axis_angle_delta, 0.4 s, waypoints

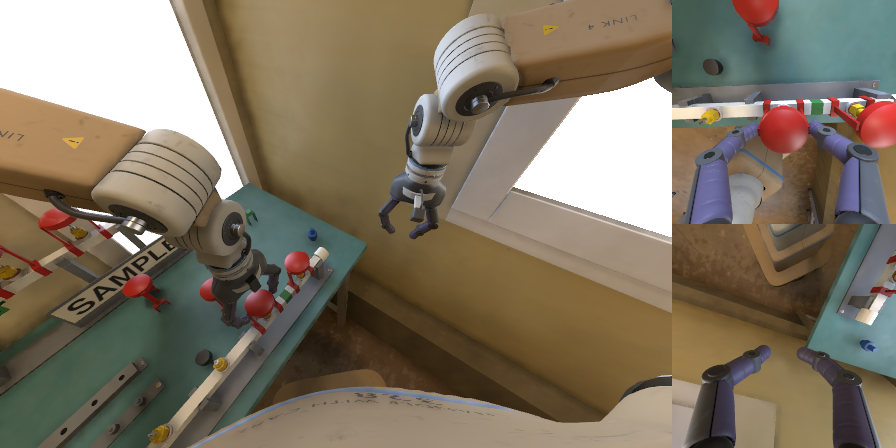R 380 -200 212, -1 1 -100, 44 90 0, 30, tips 0 -23 146, 0 23 146. L 291 112 150, 0 0 -100, 74 -67 0, 55, tips 0 36 146, 0 -36 147. Base. Camera 97 -12 586, 65 -10 -75, -15 -99 0

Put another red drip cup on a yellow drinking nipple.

right position: 0.0 0.0 0.0; rotation: -0.21 -0.35 -0.91 0.2; gripper: 3.0; index: 0.0 0.0 0.0
left position: 0.0 0.0 -0.3; rotation: 0.01 -1.00 0.02 0.1; gripper: 4.2; thumb: 0.0 -0.2 0.0; index: 0.0 0.3 0.0
base: 0.0 0.0 0.0
